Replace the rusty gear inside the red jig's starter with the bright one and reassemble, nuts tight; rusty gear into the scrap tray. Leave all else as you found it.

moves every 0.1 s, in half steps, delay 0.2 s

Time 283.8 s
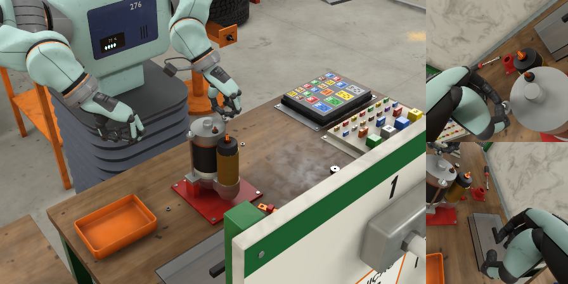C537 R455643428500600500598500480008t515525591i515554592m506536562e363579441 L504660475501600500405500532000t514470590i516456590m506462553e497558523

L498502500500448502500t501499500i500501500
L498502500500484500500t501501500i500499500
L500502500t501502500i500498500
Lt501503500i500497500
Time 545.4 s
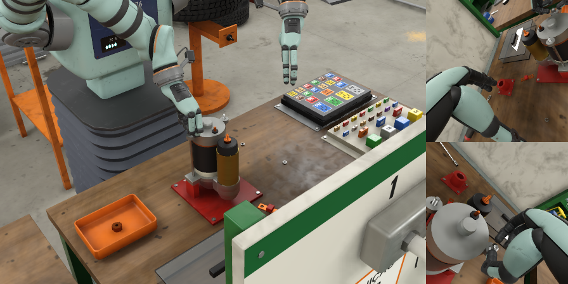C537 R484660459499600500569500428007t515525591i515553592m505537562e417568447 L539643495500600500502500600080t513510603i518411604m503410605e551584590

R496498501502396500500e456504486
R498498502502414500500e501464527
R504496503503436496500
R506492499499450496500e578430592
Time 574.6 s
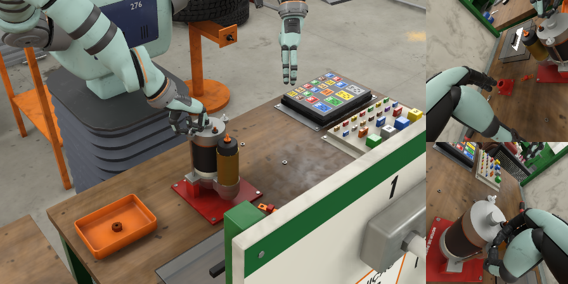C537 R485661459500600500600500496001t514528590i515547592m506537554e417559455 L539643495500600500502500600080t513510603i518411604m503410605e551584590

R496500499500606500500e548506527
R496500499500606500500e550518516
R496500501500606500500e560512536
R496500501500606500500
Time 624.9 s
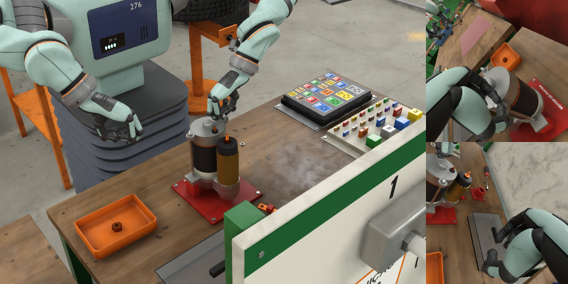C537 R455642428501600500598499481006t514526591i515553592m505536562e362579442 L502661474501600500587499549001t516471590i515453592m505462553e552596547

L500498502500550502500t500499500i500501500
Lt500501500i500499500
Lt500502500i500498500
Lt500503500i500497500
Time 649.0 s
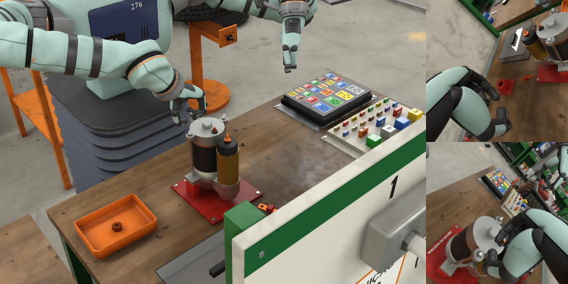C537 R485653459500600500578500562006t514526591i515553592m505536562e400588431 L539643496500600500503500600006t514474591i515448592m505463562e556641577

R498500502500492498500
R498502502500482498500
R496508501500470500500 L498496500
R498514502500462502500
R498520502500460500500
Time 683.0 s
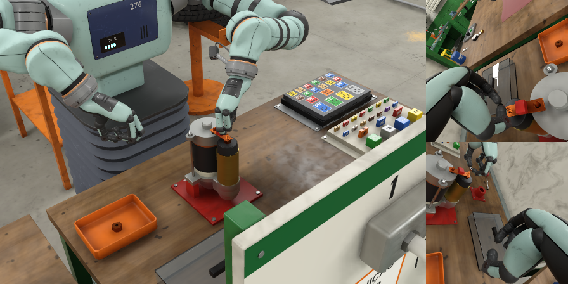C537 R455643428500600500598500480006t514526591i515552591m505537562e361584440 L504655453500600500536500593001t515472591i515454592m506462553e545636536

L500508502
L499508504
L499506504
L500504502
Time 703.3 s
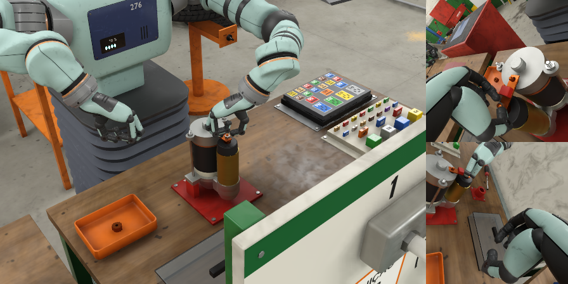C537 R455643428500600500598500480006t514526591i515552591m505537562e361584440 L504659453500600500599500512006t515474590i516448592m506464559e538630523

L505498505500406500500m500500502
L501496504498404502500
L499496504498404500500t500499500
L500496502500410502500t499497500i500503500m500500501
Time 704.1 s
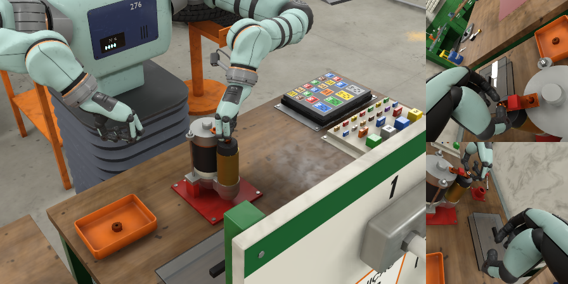C537 R455643428500600500598500480006t514526591i515552591m505537562e361584440 L504659453500600500537500593001t515471590i515451592m506464562e548630537

Li500503500
Lt500499499i500503498
Lt500494497i501505496m500500498
Lt501492496i502507495m500500497
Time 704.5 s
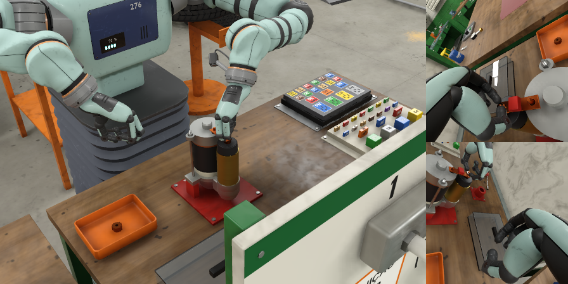C537 R455643428500600500598500480006t514526591i515552591m505537562e361584440 L504659453500600500536500593001t515472590i515453592m506464562e548630537

Lt501493497
L501498504500508500500t501492497i502508496m500500497
L499498504500542500500m500500497e491518492
L499498504500578500500i500508496
L499500504500594500500m500500497
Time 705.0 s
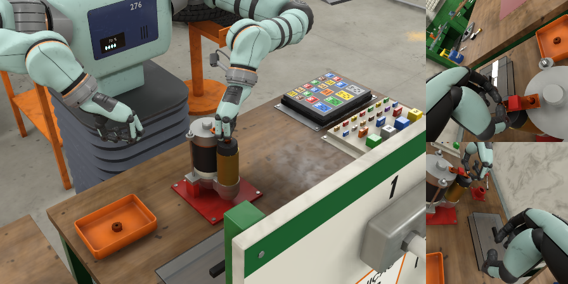C537 R455643428500600500598500480006t514526591i515552591m505537562e361584440 L504659453500600500542499591000t515471590i517453592m506464559e547631537

L500500502500596500500
L500500502500598500500
L500500502500592502500t501494498i501506497m500500499
L500498502500558502500t500498499i500502499
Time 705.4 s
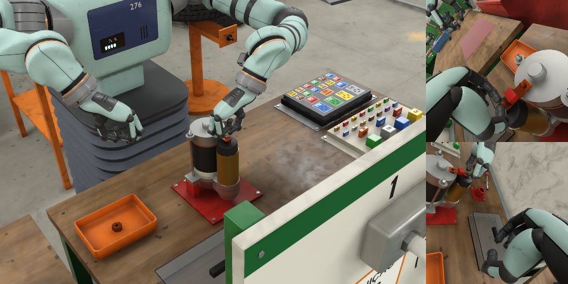C537 R455642428500600500598500480006t514526591i515552591m505537562e361584440 L504659453500600501590499544000t515471590i516453592m506464556e541631528

Lt499500500i500499500m500500501
Lt500501500i500498500
R501496504 Lt499502500i500497500
Lt500503500i500497501
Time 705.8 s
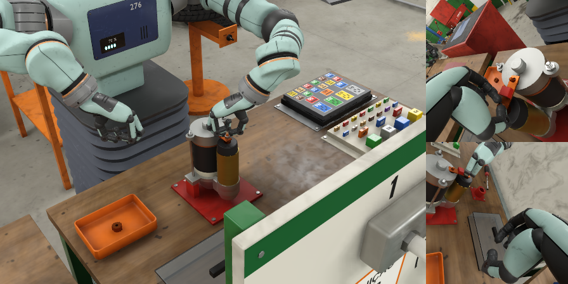C537 R455643428500600500598500480006t514526591i515552591m505537562e361584440 L504659453500600500599500510001t515471591i516453592m506464555e537629523

Li500496501
Lt500501500i500498500
hold
hold
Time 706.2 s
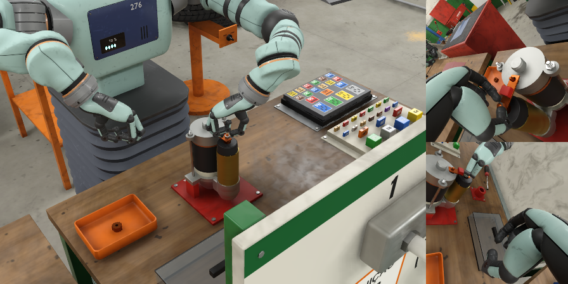C537 R455643428500600500598500480006t514526591i515552591m505537562e361584440 L504659453500600500599500510005t515474591i516449593m506464556e537629523

L501498504498494500500
L503498505500460500500
L504498503500424500500
L503498505500406500500i499499500m500500502e539518554
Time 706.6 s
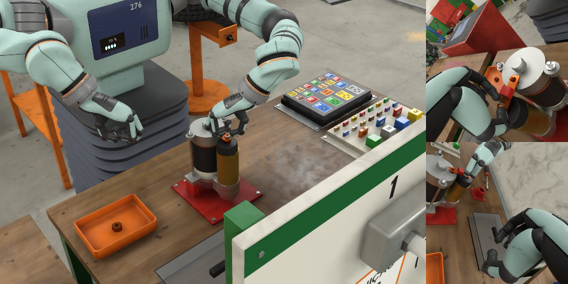C537 R455643428500600500598500480006t514526591i515552591m505537562e361584440 L504659453500600500599500516005t515474591i516449592m506464556e540630526

L503496505498404500500m500500504
L501496504498404500500m500500505
L498496502500410502500t500497500i500503500m500500505
L498496500500444502500t500495500i500505500
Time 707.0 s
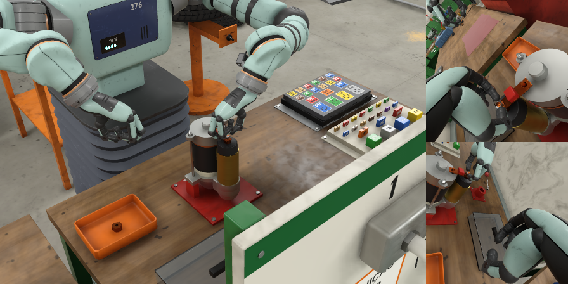C537 R455642428500600500598500480006t514526591i515552591m505537562e361584440 L505659453501600500565499576005t515474591i515448592m506464559e547631536

L500498500498480500500i500505500
Li501506500
Lt500502500i500502500
Lt501499498i501503498m500499499
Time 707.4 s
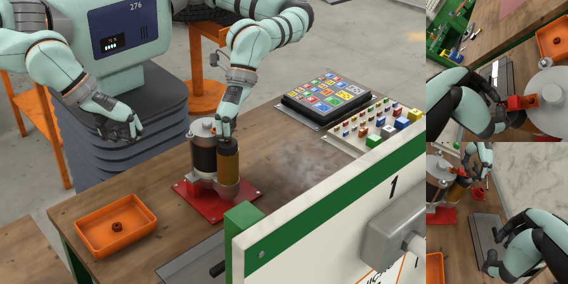C537 R455642428500600500598500480006t514526591i515552591m505537562e361584440 L504659453500600500536500593000t515471591i515452592m506464563e549629538

Lt501497498i501504497m500500498
Lm500500497
L499496504500506500500t500495499i501505498
L499498504502540500500t500495498m500500497e491516492
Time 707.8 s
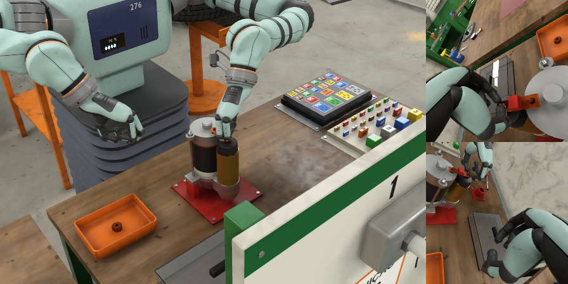C537 R455643428500600500598500480006t514526591i515552591m505537562e361584440 L504659453500600500536500593001t515471590i516453592m506464561e549629538

L499498504502578500500t500494498i501506497m500500497
L499498504500594500500t501494497i501507496
L499498504500596502500t501493497i501508496m500500497
L499498504500596502500
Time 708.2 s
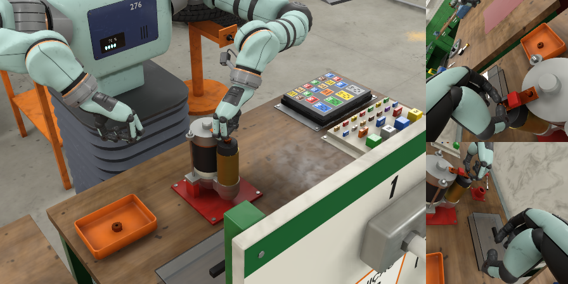C537 R455642428500600500598500480006t514526591i515552591m505537562e361584440 L504659453501600501569499572000t515471591i516452592m506464558e545631534

L497498504498590500500t501494497i501507497
L499498504498556500500t500498499i500502499m500500501
L499498504500520500500t500501500i500499500
Lt500501500i499498500
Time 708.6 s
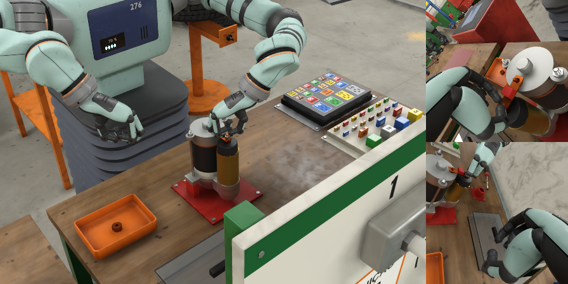C537 R455643428500600500598500480006t514526591i515552591m505537562e361584440 L504659453499600500599501514000t514471591i517453592m506464556e538629523

Lt500502500i500497500
Lt500503500i500496500
Li500496500
Li500496500
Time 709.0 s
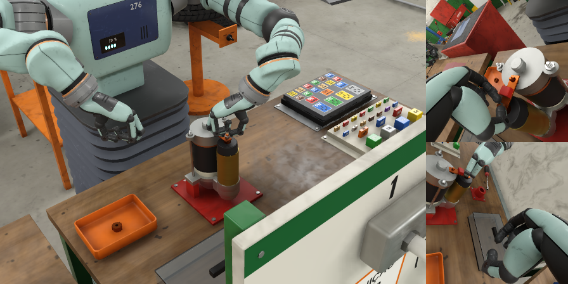C537 R455642428500600500598500480006t514526591i515552591m505537562e361584440 L504659453499600500599500510002t514472591i516451592m506464557e538629523

hold
hold
L501498504498494500500
L503498505500460500500
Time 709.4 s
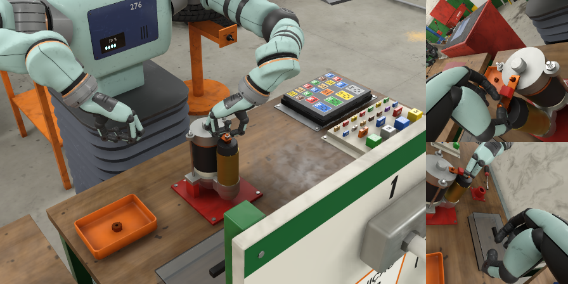C537 R455643428500600500598500480006t514526591i515552591m505537562e361584440 L504659453500600500599500510006t514474591i516447592m506464557e538629523

L504498503500424500500
L503496505500408500500i499500500m500500502e539516554
L501496504498406500500m500500504
L499496504498406500500
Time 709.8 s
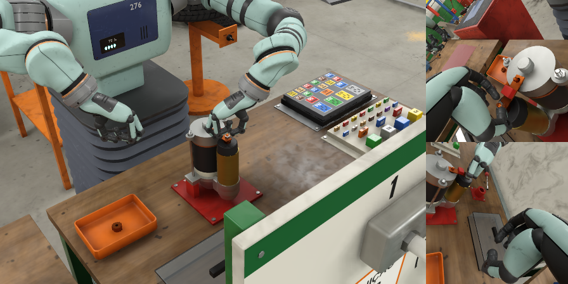C537 R455643428500600500598500480006t514526591i515552591m505537562e361584440 L504659453501600501588499547006t514474591i516447592m506464557e544631532

L499498504500412502500t500496500i499503500m500500504
L500498500500444502500t500495500i500505500
L498496498500478500500i500505500
L500496500500494500500t500497500i500505500
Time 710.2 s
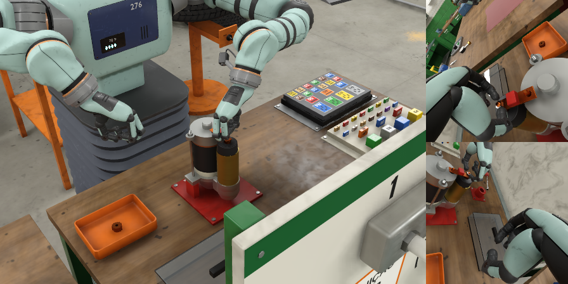C537 R455642428500600500598500480006t514526591i515552591m505537562e361584440 L504659454500600500541500591004t514473591i515448592m506464561e549628538

Lt501502500i501505500
Li501505500
Lt501499498i501503498
L499500504500508500500t500495497i501504496m500500498
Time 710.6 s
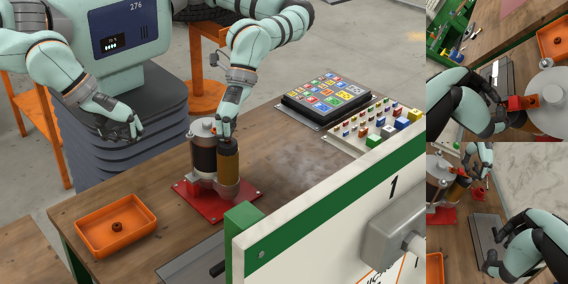C537 R455643428500600500598500480006t514526591i515552591m505537562e361584440 L504659453500600500536500593000t515471591i515452593m506464562e549628537

L499500506500542500500i501504496m500500497e493518495
L499498504500576500500t501493498i501507497
L499498504500592500500t501493498i501508497m500500497
L499498504500596500500t501492497i501509496m500500497
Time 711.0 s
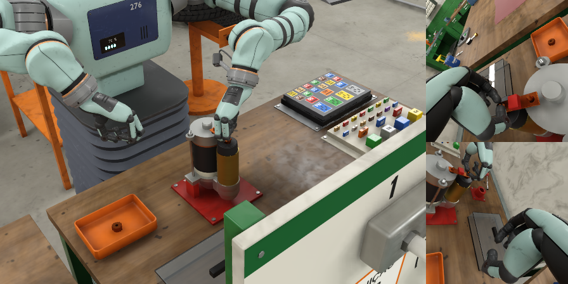C537 R455642428500600500598500480006t514526591i515552591m505537562e361584440 L504659453500600501555499584000t515471590i516453591m506464560e547630536

L499498504500598500500
L499500504498592500500t501494497i501507496
L500498502498556500500t500498499i501502499m500500501
L502498502500520500500t500501500i500499500
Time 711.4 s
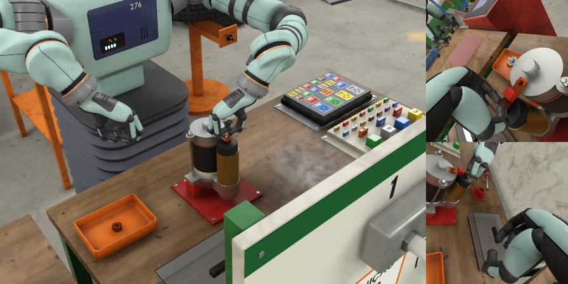C537 R455643428500600500598500480006t514526591i515552591m505537562e361584440 L504659453500600500596500526000t515471591i515453592m506464557e539629525

Li500498500
Lt500502500i500497500
Lt500503500i500497500
L499498504i500496500m500500501
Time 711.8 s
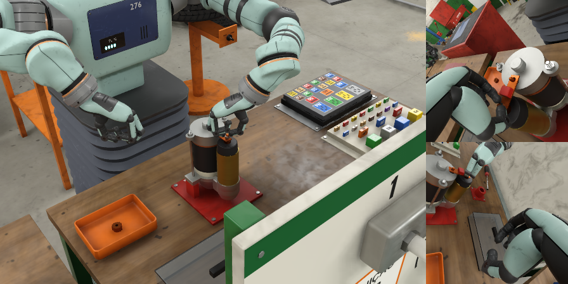C537 R455643428500600500598500480006t514526591i515552591m505537562e361584440 L504659453500600500600500510002t515472591i516451592m506464558e538628523

Lt500501500m500500502
Lm500500503
hold
L500496502500494500500
L502498502500460500500
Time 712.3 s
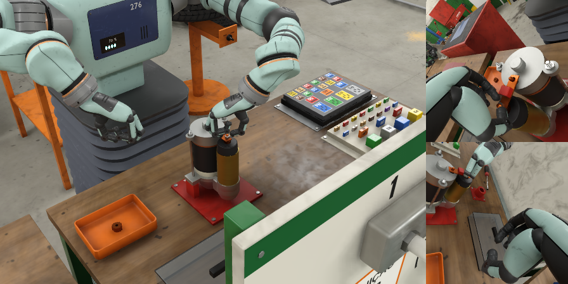C537 R455643428500600500598500480006t514526591i515552591m505537562e361584440 L504659453500600500600500510005t515474591i516448592m506464561e538628523

L505498505500422500500
L505496507500406500500i499500500e542516559
L503496505498404500500m499500501
L500498502498404500500
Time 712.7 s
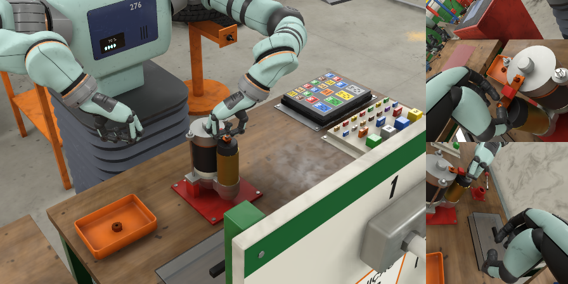C537 R455643428500600500598500480006t514526591i515552591m505537562e361584440 L504659453501600501588499547006t515474591i515448592m506464561e545631532

L498496502500410502500t500497500i500503500
L498496502498444502500t500495500i501506500
hold
Li501506500
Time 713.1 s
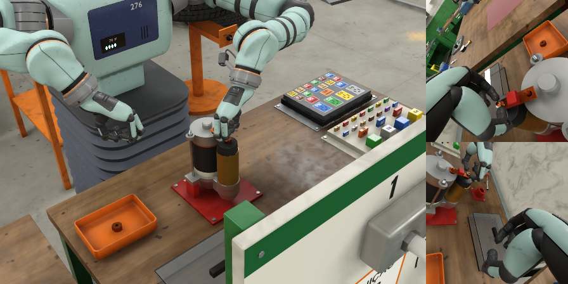C537 R455642428500600500598500480006t514526591i515552591m505537562e361584440 L504659453500600500540500592004t515473591i515449592m505464562e549627538

L502498502500500500500t500502500i500501499
Lt500499498i500504497m500500499
L502498502500506500500t500498498i501504497m500500498
L500498502502540500500t500496498i501505497m500500497
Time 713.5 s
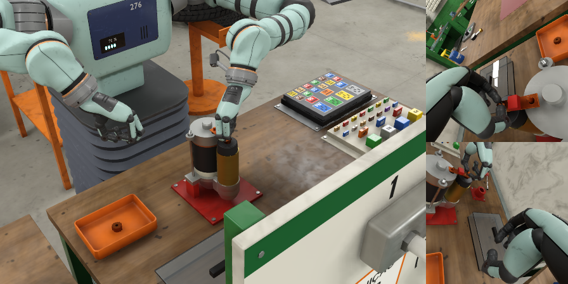C537 R455643428500600500598500480006t514526591i515552591m505537562e361584440 L504659453500600500536500593000t515471590i515452592m505464562e549627538

L499498504502576500500i501505497e484522479
L499498504500594500500t501495498i501506497m500500497
L499498504500598500500t501494498
L499498504500598500500t501494497i501507497m500500497
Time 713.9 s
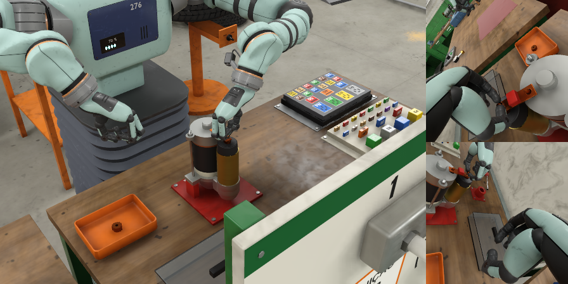C537 R455643428500600500598500480006t514526591i515552591m505537562e361584440 L504659453500600501575499566000t515471590i516452592m505464559e546630534

L499498504498590500500t501495498i501506498
L499498504498556500500t500498499i500502499m500500501
L500498502500520500500t500501500i500499500
Li500498500
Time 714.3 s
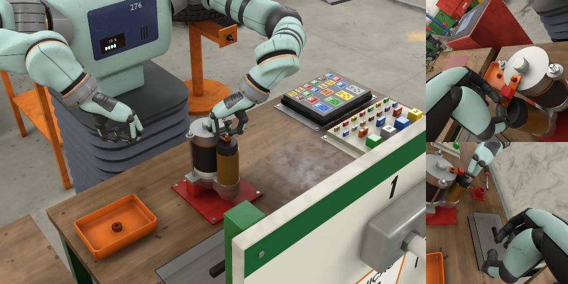C537 R455643428500600500598500480006t514526591i515552591m505537562e361584440 L504659453500600500599500511000t515471591i516453592m505464556e538628524

Lt500502500i500497500
Lt500503500i500497500
Lt500502500i499496500m500500502
Lm500500503
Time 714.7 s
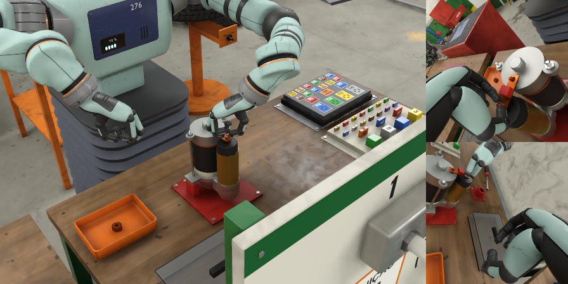C537 R455642428500600500598500480006t514526591i515552591m505537562e361584440 L504659453500600500600500510003t515473590i516450592m505464558e538628523

L501496504500492500500m500500503
L503496505500458500500
L505498505500424498500m500500502
L503498505498408500500
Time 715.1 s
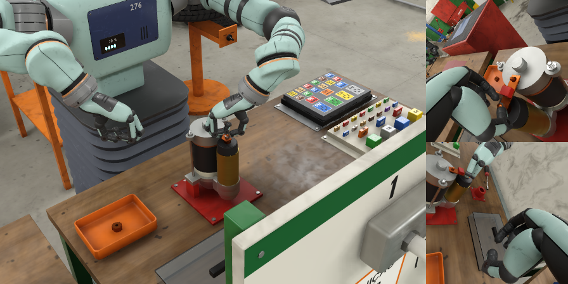C537 R455643428500600500598500480006t514526591i515552591m505537562e361584440 L504659453500600501597500523006t515474590i515447592m505464561e540629526

L501498504498404500500e535502551
L499496504498404502500
L500496502498410502500t500497500i501503500
L500496500500444502500t500495500i501505500
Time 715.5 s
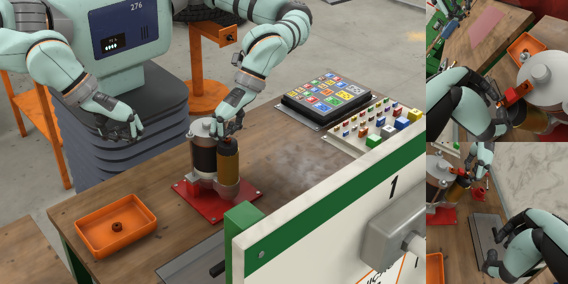C537 R455642428500600500598500480006t514526591i515552591m505537562e361584440 L504659453501600500558499581006t515474590i515447592m505464562e548628537

hold
L500498502i500505500
Lt500502500i500505500
Li500501500
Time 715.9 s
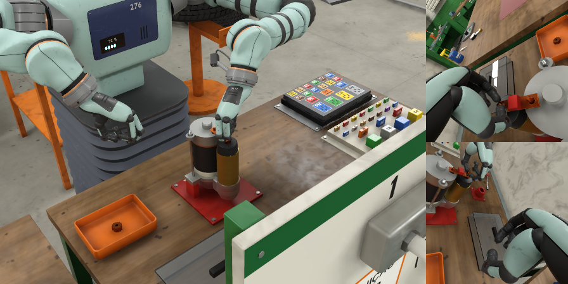C537 R455643428500600500598500480006t514526591i515552591m505537562e361584440 L504659453500600500536500593000t515470591i515452592m505464562e549626538

Lt500499499i500503498m500500499
Lt500497498i501503497m500500498
Lt500495498i501504497m500500497
Li501505498
L501498504498506500500m500500497
L499498504500540500500t500495498i501506497m500500497
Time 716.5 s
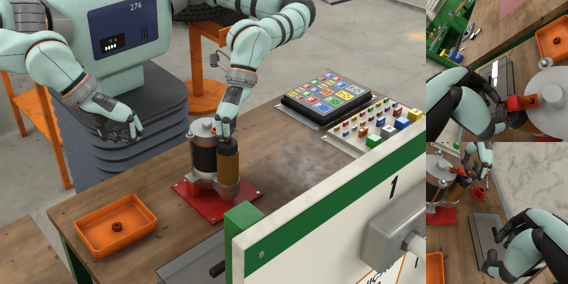C537 R455643428500600500598500480006t514526591i515552591m505537562e361584440 L504659453500600500537500593000t515471590i516452592m505464560e549626538

L500498502500576498500t500494497i501507496e484522479
L500498502500594500500t501494497m500500497
L499498504500596500500
L499498504500596500500t501492497i502508496m500500498
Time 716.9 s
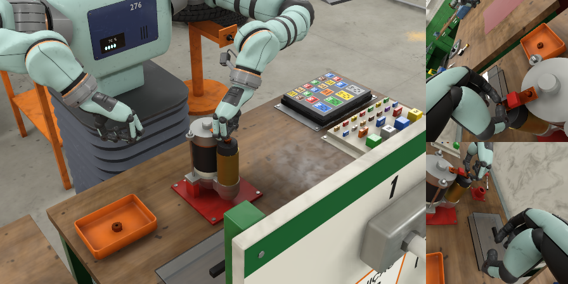C537 R455643428500600500598500480006t514526591i515552591m505537562e361584440 L504659453501600500569499573000t515471590i515452592m505464557e546629534

L499498504500590500500t501494497i501506497
L499498504500558502500t500498499i500502499m500500501
Lt500501500i499499500
Lt500501500i500498500
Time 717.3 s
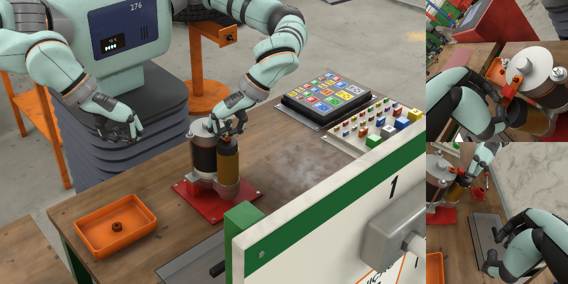C537 R455643428500600500598500480006t514526591i515552591m505537562e361584440 L504659453500600500599500514000t515471590i516453592m505464555e539628524

Lt500502500i500497500
Lt500503500i500497500
Lt500502500
hold
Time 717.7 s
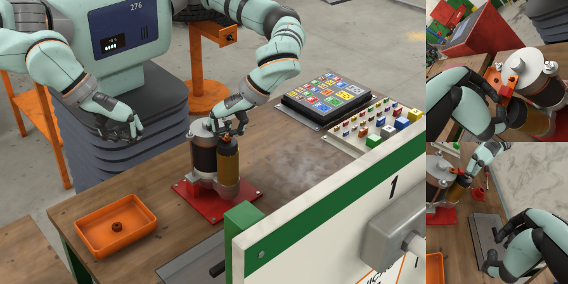C537 R455642428500600500598500480006t514526591i515552591m505537562e361584440 L504659453499600500600501510002t515472590i515451592m505464556e538628523

L502496502500494498500i499498500
L503496505500460498500m500500503
L503498505498424500500m500500504
L503498505498408500500m500500505
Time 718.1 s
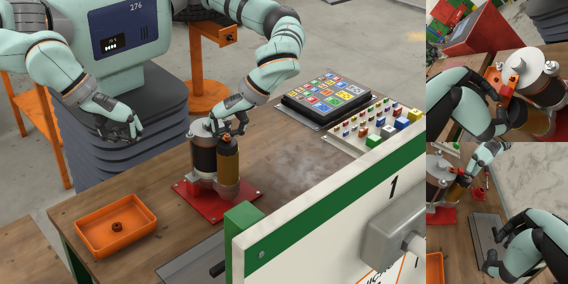C537 R455643428500600500598500480006t514526591i515552591m505537562e361584440 L504659453501600501599499516005t515474590i515448592m505464556e540628526

L501496504500406502500m500499503
L499496504498406502500m500500502e525490539
L500496502498412502500t500497500i500503500m500500502
L498496500500444502500t500495500i501505500m500500501
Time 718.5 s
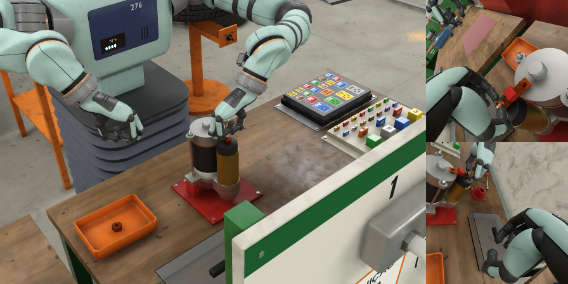C537 R455642428500600500598500480006t514526591i515552591m505537562e361584440 L505659453501600501566499575006t515474590i515447592m505464561e548627537

L498498500500476500500i501505500
L500498500i501505500
Lt500502500i500505500
Li500501500
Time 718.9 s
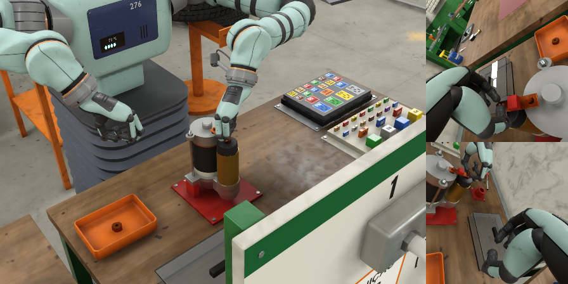C537 R455643428500600500598500480006t514526591i515552591m505537562e361584440 L504659453500600500536500593001t515471591i516452592m505464562e549625538

Lt500498498i500503498
L501498504500506500500t500495497i501505496m500500498
L501498504500540500500t501496498i501503497m500500497
L499498504500576500500t500495498i501505497
